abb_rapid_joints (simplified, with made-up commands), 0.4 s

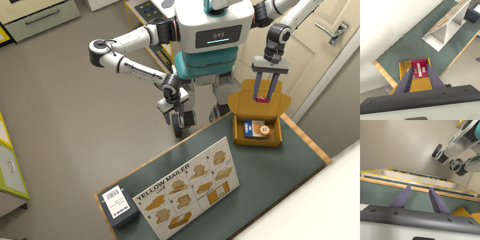R joints 120 58 -118 122 102 -81 35, 379 -252 955, 0 0 -100, -41 91 0, 62. L joints 155 33 -132 122 -64 51 54, 441 112 1098, 42 -16 -89, -29 -96 4, 46. Torso joints 353. Base. Camera 951 -313 1961, -48 7 -87, 20 98 -3
T_ROB_R: MoveAbsJ [119.8,58.2,-117.6,121.9,102.1,-80.8,34.8], v10, fine, tool0;
T_ROB_R: g_MoveTo 61.7;
T_ROB_L: MoveAbsJ [154.7,32.7,-131.8,121.6,-64.2,51.3,53.9], v10, fine, tool0;
T_ROB_L: g_MoveTo 45.9;
Set_torso [353.0];
Set_base [0.0,0.0,0.0];

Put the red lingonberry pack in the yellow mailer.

T_ROB_R: MoveAbsJ [120.0,58.4,-117.5,122.1,102.2,-80.9,34.8], v10, fine, tool0;
T_ROB_L: MoveAbsJ [132.2,25.1,-126.0,102.8,-56.9,66.4,44.1], v300, fine, tool0;
T_ROB_L: g_MoveTo 43.2;
